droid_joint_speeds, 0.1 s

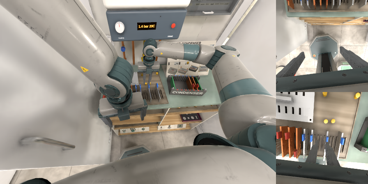R joints 81 39 -84 110 -98 93 -100, 572 -186 132, 2 -1 -100, -18 -98 1, 24. L joints 147 -5 -122 142 -61 29 -68, 281 -2 233, 0 0 -100, 0 -100 0, 128. Torso joints 757. Camera 128 -19 634, 59 -13 -80, -22 -97 0

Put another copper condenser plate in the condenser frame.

[0.01, -0.62, -0.03, -0.28, -0.20, -0.04, 0.26, 0.81, 0.00, 0.00, 0.00, 0.00, 0.00, 0.00, 0.00, 0.00, 0.000]
